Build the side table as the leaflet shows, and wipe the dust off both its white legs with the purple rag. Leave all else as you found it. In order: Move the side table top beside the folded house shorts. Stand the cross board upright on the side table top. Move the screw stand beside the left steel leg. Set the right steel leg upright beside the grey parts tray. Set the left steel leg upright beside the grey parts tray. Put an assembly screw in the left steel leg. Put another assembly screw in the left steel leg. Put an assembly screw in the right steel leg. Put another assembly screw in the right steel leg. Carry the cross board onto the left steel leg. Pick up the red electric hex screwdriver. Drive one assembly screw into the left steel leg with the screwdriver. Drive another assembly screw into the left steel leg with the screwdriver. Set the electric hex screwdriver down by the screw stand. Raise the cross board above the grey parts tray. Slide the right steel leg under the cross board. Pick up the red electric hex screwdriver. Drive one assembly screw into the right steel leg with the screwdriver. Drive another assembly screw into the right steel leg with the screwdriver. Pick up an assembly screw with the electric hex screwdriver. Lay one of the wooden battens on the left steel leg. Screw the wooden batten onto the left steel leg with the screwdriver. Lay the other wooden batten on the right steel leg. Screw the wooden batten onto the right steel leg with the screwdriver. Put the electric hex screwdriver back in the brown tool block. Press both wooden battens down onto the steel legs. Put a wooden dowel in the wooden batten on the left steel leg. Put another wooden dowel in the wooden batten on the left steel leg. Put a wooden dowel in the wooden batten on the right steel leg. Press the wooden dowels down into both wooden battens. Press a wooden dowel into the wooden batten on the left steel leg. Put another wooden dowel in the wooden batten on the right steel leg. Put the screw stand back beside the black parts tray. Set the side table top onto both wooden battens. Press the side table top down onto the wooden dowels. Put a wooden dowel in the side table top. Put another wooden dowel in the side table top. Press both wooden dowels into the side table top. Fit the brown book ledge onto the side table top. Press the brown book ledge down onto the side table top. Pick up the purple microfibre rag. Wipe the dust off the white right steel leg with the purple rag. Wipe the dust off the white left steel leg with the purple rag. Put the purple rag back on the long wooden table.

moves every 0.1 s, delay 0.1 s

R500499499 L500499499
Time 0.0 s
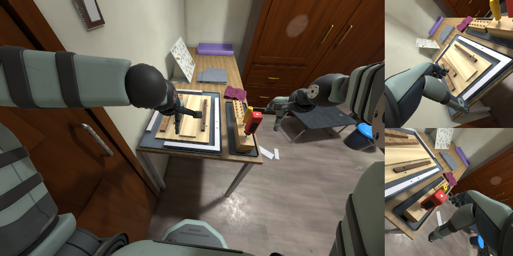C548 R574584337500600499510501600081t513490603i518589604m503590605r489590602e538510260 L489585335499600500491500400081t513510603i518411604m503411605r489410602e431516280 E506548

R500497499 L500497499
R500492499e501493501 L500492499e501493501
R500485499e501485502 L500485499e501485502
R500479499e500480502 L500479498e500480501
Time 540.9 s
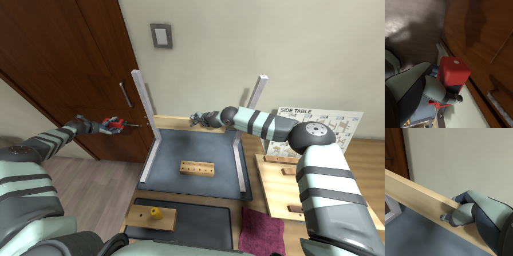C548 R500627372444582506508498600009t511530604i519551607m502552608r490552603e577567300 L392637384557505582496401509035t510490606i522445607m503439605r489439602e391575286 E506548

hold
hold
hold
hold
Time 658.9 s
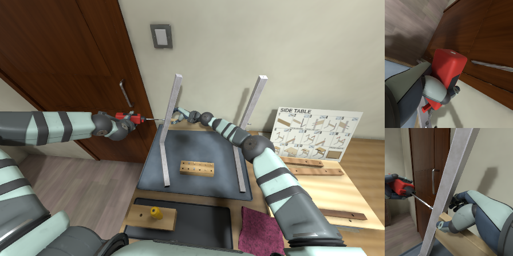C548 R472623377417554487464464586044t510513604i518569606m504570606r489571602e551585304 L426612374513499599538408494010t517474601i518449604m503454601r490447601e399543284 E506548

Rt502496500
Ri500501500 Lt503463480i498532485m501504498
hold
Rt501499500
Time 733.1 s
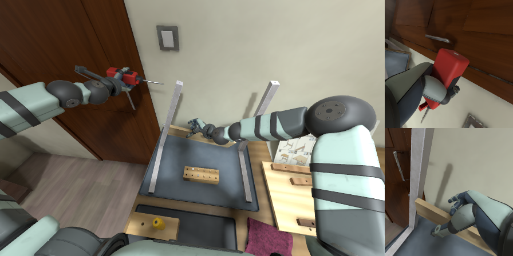C548 R497622357427567513509491599057t512493604i514587604m504538574r491535574e572545296 L435563386535468588520411459009t517474600i518449604m504455601r490447601e392543273 E506548

Rr501498484
Rm500499496r500500493
Rm500500498
R501499498500501501500t500503501i500497501
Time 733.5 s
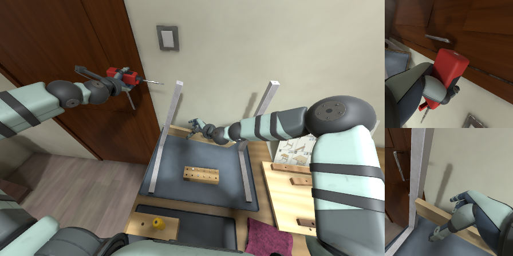C548 R497622357427567513509491599060t512490603i512589604m505536563r491533556e572545295 L435563386535468588520411459009t517474600i518449604m504455601r490447601e392543273 E506548

R500499497499502502500t500506501i500494501
R500498495497504506500t500509501i500491501
R500497493494507512500t500511500i500490500
R500497491491510516500t500511500i500490500
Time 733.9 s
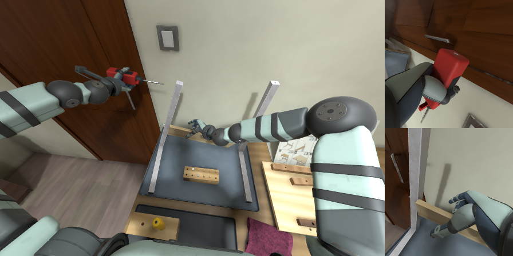C548 R496621356423562514514495599049t512497605i512581605m505537562r491533556e572545296 L435563386535468588520411459009t517474600i518449604m504455601r490447601e392543273 E506548

R499497489489512518500t500511500i500490500 L502498498
R498497489489512519500t500511500i500489500
R498497488490512520500t500511500i500489500
R498497488490513519500t500504500i500495500
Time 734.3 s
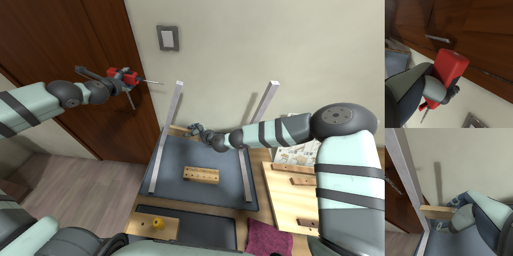C548 R495620352412542520530517594028t512511605i512567605m505537562r491533556e577549296 L435563386535468588520411459009t517474600i518449604m504455601r490447601e392543273 E506548

R498497488489513519500t501520496i502480496m500500498r500501498
R497497489489512519500t500498500i500499500m501500500r500501500
R496498489489512519500t500498501i500501501m500500501
R494499491489512519500t500495501r500500501
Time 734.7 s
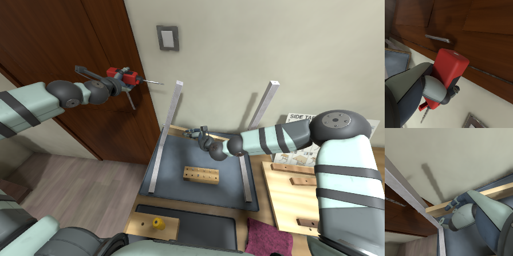C548 R493618348408520533539542582014t513520604i513557604m506537562r491534555e580554297 L435563386535468588520411459009t517474600i518449604m504455601r490447601e392543273 E506548

R491502494489512519500
R488505495489512520500
R487505497489512520500
R486505497488511519500
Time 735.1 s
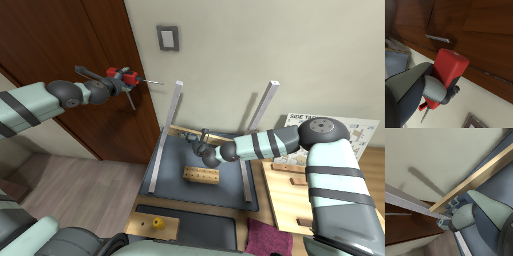C548 R488619346413498550535569563018t513518604i513561606m505537563r491534556e578564300 L435563386535468588520411459009t517474600i518449604m504455601r490447601e392543273 E506548

R486505497488511519500
R486505496488511519500
R486505497489511519500
R485505498489512519500
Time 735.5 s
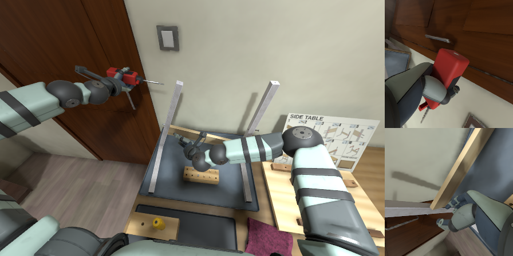C548 R482621346423487563523586546018t513518604i513561606m505537563r491534556e575573302 L435563386535468588520411459009t517474600i518449604m504455601r490447601e392543273 E506548

R485505499489512519500
R484505502489512519500
R484504505489513519500
R484504506489513519500
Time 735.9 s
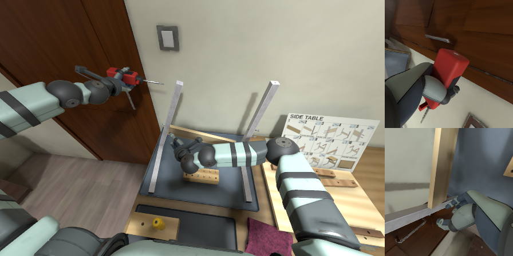C548 R476623348442480579504596527018t513518604i513561606m505537563r491534556e569586303 L435563386535468588520411459009t517474600i518449604m504455601r490447601e392543273 E506548

R483504507490513519500
R483504507490513519500
R483503507489513519500
R485502508490512517500
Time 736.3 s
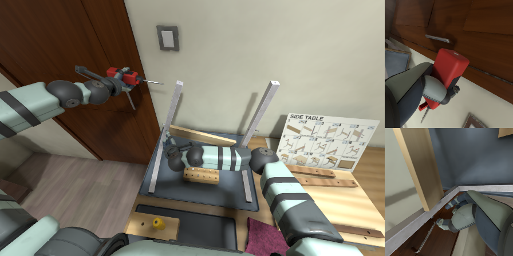C548 R469625352465481592480597513018t513518604i513561606m505537563r491534556e560598301 L435563386535468588520411459009t517474600i518449604m504455601r490447601e392543273 E506548

R487502510493510513500
R491500511495506509500
R495498512498503505500
R498497510
